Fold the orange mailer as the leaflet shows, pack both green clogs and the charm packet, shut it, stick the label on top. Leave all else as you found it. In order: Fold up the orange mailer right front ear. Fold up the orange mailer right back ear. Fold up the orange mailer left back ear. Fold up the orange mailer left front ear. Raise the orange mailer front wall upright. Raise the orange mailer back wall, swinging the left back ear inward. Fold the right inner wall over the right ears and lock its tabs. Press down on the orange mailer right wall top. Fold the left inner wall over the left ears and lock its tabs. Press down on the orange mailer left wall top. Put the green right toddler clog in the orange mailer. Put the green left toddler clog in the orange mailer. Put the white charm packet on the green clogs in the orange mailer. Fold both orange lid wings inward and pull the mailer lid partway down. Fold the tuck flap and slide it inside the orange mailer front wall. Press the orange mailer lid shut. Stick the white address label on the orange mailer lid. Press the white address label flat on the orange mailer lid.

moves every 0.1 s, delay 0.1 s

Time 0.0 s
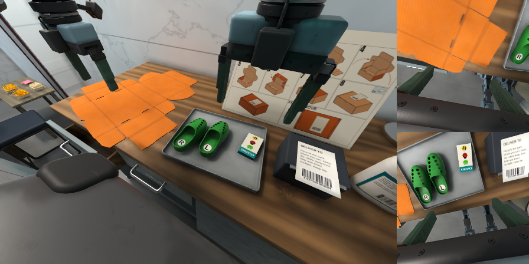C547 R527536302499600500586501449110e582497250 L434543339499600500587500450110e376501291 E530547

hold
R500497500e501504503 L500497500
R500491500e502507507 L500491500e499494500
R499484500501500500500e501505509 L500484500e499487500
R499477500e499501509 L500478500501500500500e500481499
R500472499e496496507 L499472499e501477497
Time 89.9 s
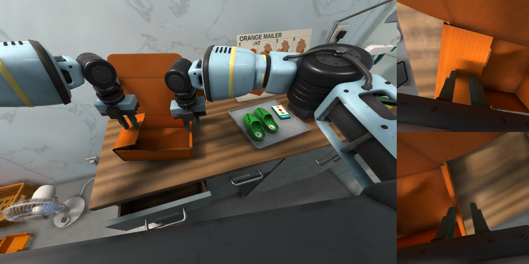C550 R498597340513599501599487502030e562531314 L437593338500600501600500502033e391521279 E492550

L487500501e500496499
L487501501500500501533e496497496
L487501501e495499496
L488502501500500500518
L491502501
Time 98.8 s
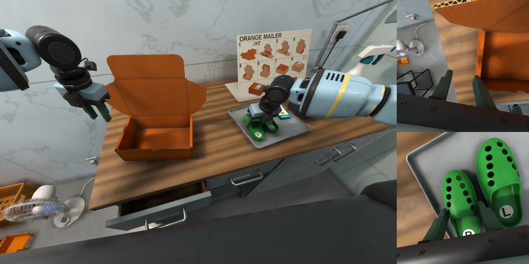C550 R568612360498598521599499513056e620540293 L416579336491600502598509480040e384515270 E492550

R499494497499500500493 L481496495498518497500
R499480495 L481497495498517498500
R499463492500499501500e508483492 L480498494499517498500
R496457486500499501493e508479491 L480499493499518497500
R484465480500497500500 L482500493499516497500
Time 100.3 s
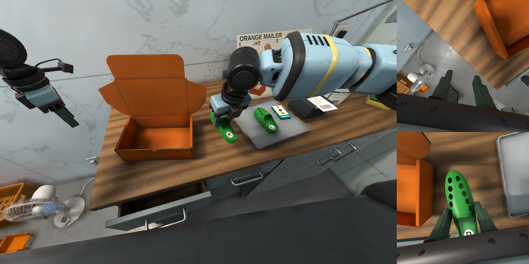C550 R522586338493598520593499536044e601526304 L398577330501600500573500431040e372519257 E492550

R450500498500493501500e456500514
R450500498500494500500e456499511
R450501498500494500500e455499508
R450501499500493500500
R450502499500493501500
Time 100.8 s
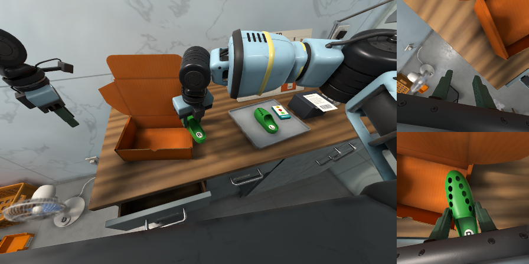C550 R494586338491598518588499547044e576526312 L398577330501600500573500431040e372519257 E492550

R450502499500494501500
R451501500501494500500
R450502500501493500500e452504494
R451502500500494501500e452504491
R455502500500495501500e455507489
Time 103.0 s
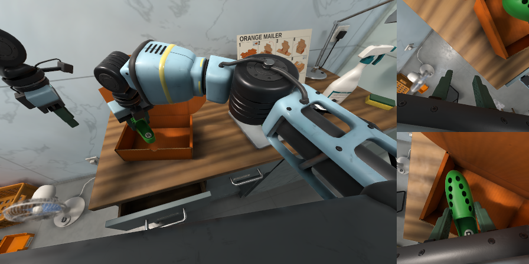C550 R449590339487598516577500563044e529533305 L398577330501600500573500431040e372519257 E492550

R499535501
R500535500
R500531500e498514499
R500524500
R500516500
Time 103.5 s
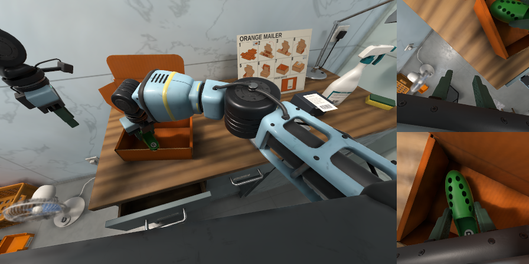C550 R449607340487598516578500563044e527543305 L398577329501600500573500431040e372519257 E492550

R500511500
R500509499500500500516
R500505500
hold
hold
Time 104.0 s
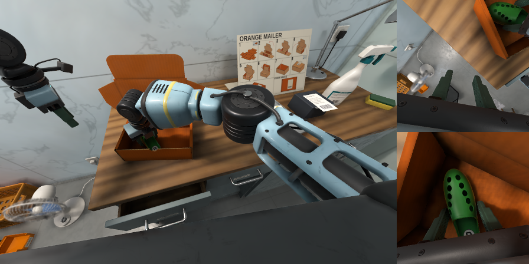C550 R449614340488598516578500563060e527546304 L398577329501600500573500431040e372519257 E492550

R500498500
R500487499
R501473498
R502460496
R504453496500500500519e509470503
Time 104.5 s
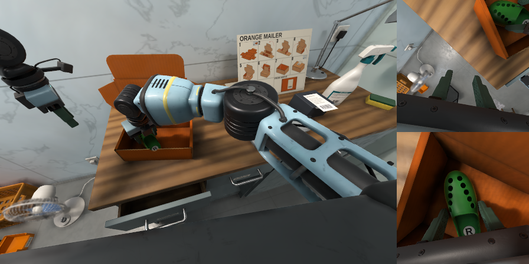C550 R449608339487598516578500563060e528543305 L398577329501600500573500431040e372519257 E492550

R512456497500501500500
R523464499500502500500
R537478501500503500500
R547489502500504500500
R552495502499505500500e551490511
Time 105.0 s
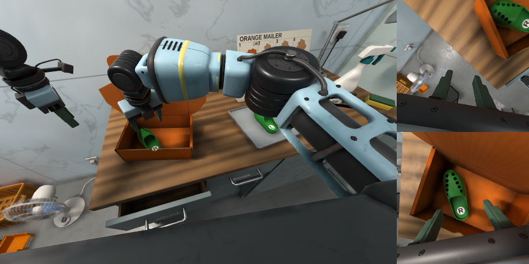C550 R459587338488598517580500561079e541530310 L398577330501600500573500431040e372519257 E492550

R553497502499505500500
R552497502500504499500
R552498502500504499500
R552499502499505500500e549495497
R552499502499505500500
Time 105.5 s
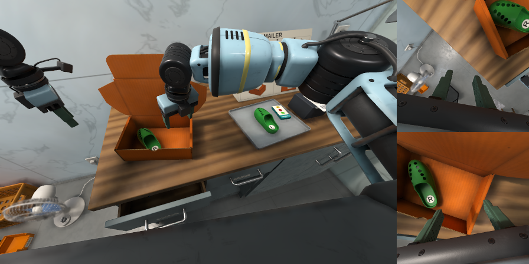C550 R488584339489598518585500553079e569526313 L398577329501600500573500431040e372519257 E492550

R552498503500505499500
R552499503500505499500
R552499502500505500500e547500485
R552500502500505500500e543500483
R552501505499505499500e542503481
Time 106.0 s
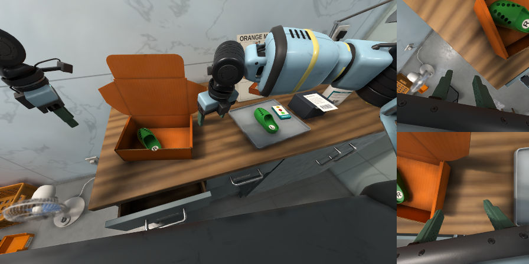C550 R517584339491598519589500545079e596526306 L398577329501600500573500431040e372519257 E492550

R551503507499505499500e539506480
R550506510500505500500e534507480
R549508514500505500500e532507479
R548510517500505500500
R546513519500505499500
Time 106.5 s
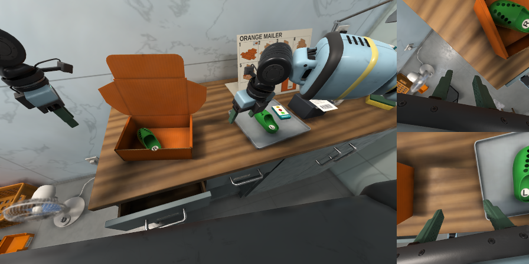C550 R545586344492598519593500536079e616529295 L398577329501600500573500431040e372519257 E492550

R545515521500505499500
R543515523500504500500
R543516524500504500500e510506491
R542517525500505500500
R537516524501505500500
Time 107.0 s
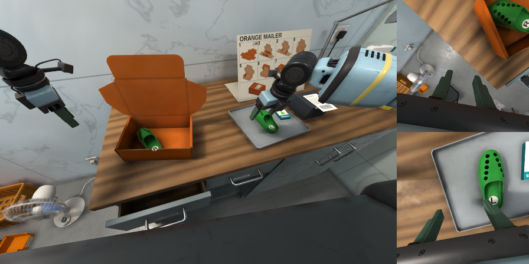C550 R571595356494598519596500528079e625535288 L398577330501600500573500431040e372519257 E492550

R532515521500503500500
R525511516500502499500
R516508510501502499500
R507504505
hold
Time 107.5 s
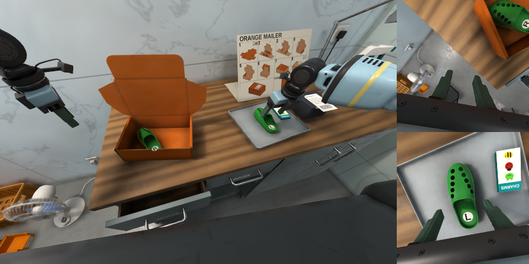C550 R587602365496598520597500522079e626538287 L398577330501600500573500431040e372519257 E492550

hold
hold
hold
R498501505
R497504509500499500500
R497510509499498501500
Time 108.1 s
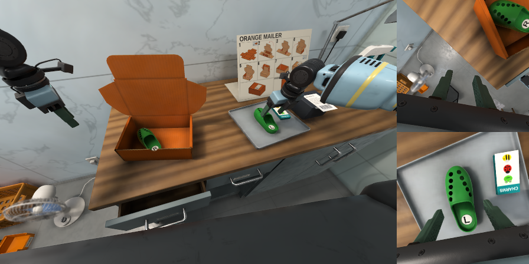C550 R587602367496598521597499522079e625538288 L398577330501600500573500431040e372519257 E492550

R498515507
R498518504e495504505
R500520501501500499493
R500515500
R500511499500500500500
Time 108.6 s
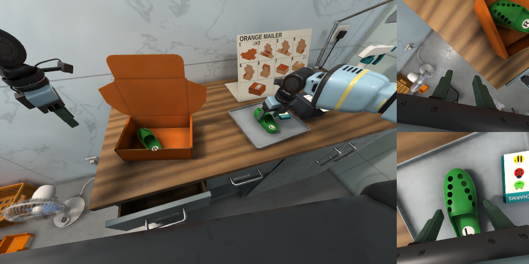C550 R586611370496598520597499524073e622541291 L398577329501600500573500431040e372519257 E492550

R500506499500500501493
R500503500
R500501500500500500493
hold
R500500500500500500493
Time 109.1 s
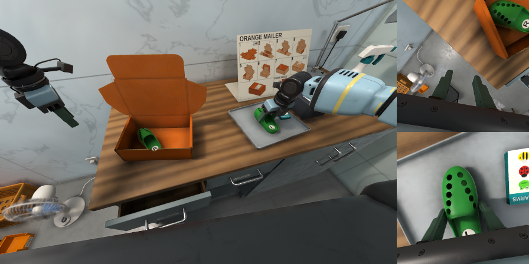C550 R586614369495598520597500524060e622542291 L398577330501600500573500431040e372519257 E492550

hold
R500500500500500500493
hold
R500500500500500500493
hold
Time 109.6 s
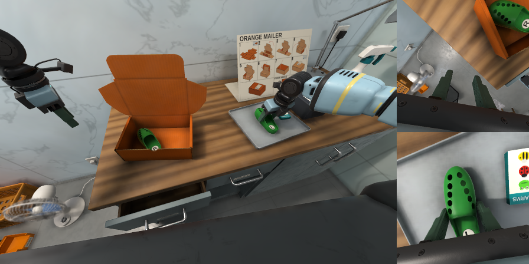C550 R586614369495598520597500524053e622542291 L398577329501600500573500431040e372519257 E492550

hold
R500500500500500500493
hold
R500498500
R500487497
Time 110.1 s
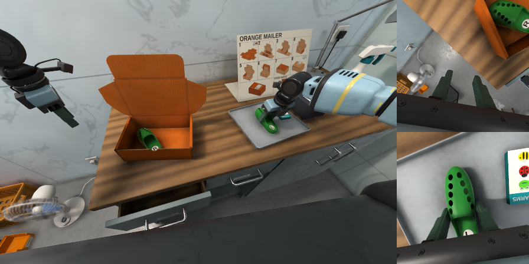C550 R586614369495598520597500524048e622542291 L398577329501600500573500431040e372519257 E492550

R500473494500500500493
R499463487
R495459480500499500493e512483487
R483466475500498500500e509483489
R469476471499496500500
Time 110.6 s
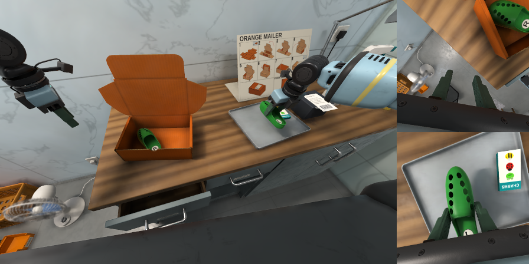C550 R584597363495598521597500525045e627537287 L398577330501600500573500431040e372519257 E492550

R461485471499495499500
R457489473499495500500
R454491475500495500500
R453492477500494500500e485492514
R453494479500494500500e482491516
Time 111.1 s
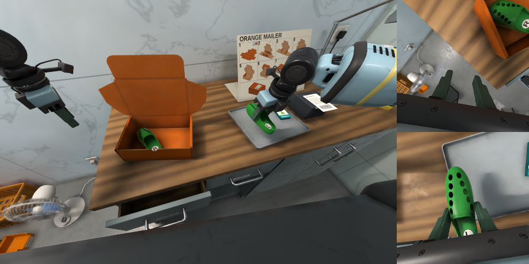C550 R561589348494598520594499533045e625533288 L398577330501600500573500431040e372519257 E492550

R452495481499494501500e478491518
R451496483499494501500
R450495485500494500500
R449498488500494500500
R448498491500494500500
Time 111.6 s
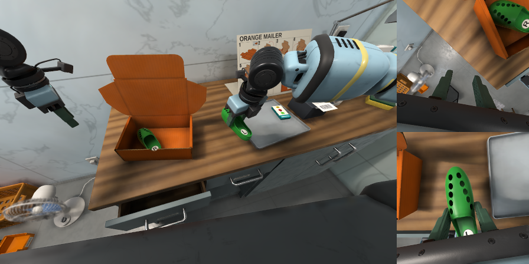C550 R533586338492598519590499544045e611528299 L398577330501600500573500431040e372519257 E492550

R449500495500494500500e457495520
R448501498500494501500e457495517
R448500499500495501500
R448501499500495500500
R448502500500494500500
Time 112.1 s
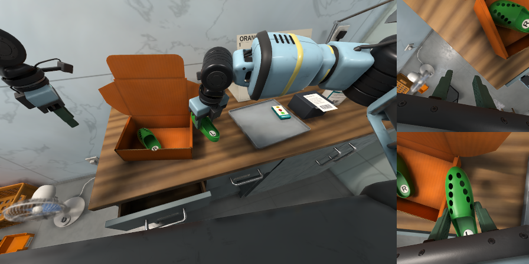C550 R505586337490598517585500553045e588526310 L398577330501600500573500431040e372519257 E492550

R448502501501494501500e454501506
R452503501501495501500
R459503502500496500500
R469503502500497500500
R479502502501498501500
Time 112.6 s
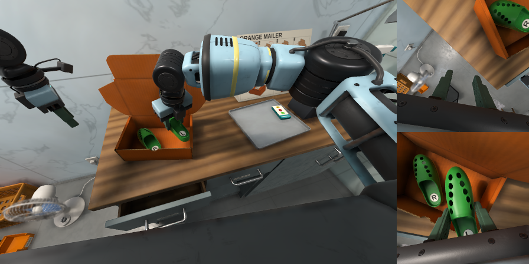C550 R479588338488598516579500561045e562528313 L398577329501600500573500431040e372519257 E492550

R490501501
R498500500500499500500
hold
hold
R500509505
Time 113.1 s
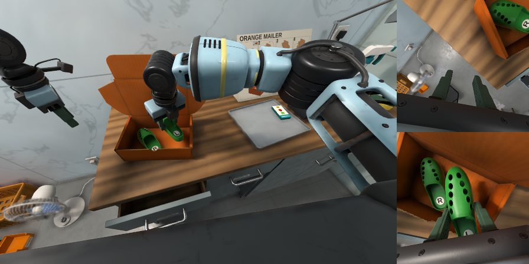C550 R475588338487598516578500563045e557529313 L398577329501600500573500431040e372519257 E492550

R501519508
R501529505500499500500e500513501
R501534502e499515501
R500535500e499517501
R500532500e497518501
